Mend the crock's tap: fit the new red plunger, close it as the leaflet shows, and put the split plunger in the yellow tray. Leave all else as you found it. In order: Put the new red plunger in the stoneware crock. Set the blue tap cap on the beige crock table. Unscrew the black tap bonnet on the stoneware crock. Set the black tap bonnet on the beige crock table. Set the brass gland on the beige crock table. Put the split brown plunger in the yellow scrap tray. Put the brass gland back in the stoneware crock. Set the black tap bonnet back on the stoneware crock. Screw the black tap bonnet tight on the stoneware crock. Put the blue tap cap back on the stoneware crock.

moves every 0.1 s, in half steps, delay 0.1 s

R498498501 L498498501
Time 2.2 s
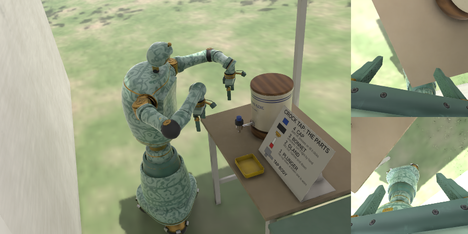C535 R502781635501600500471500404110e466737574 L553797728499600500471500404110e529753795

R498492501 L498492501
R498480501e492478502 L498480501e497470503
R498466501e487456504 L498464501e492446502
R496452501499500498500e485442504 L498450501499500498500e488434501
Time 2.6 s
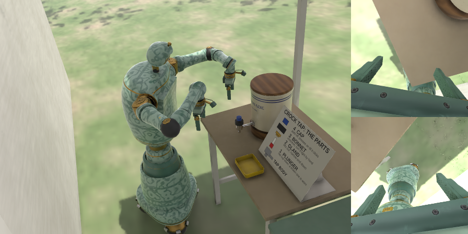C535 R502778635500600500471500404110e465732574 L553794728499600500471500404110e528747795

R496444501e485438506 L496442501e487432499
R500442500e485440506 L498442501e489432499
R500448500e489446505 L500448500e491442498
R500458500e491458505 L500458500e493456498
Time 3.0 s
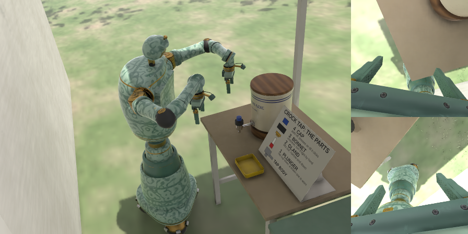C535 R502767635501600500471500404110e462719575 L553783728499600500472500404110e526732795

R500464500e493464504 L500464500e493464498
R498464501e493462504 L500462500e493460498
R498462501e493460504 L498462501e493460498
R500458500e493458504 L498458501e493456498
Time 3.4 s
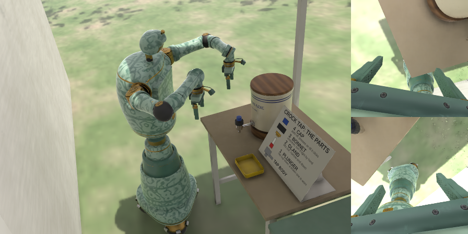C535 R502759635501600500471500404110e460711576 L553775728499600500471500404110e524723794

R500458500e493456504 L500458500e493454498
R500458500e493456504 L500456500e493454496
R500458500e493454504 L500460500e493454496
R500466500e493456504 L500466500e495456495
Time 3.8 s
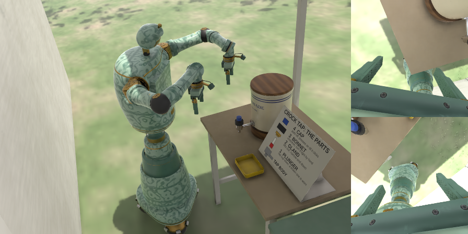C535 R502751635501600500471500404110e458701578 L553767728499600500472500404110e523713793

R500480500501500502500e497472503 L500480500e497470497
Le498488501
hold
hold
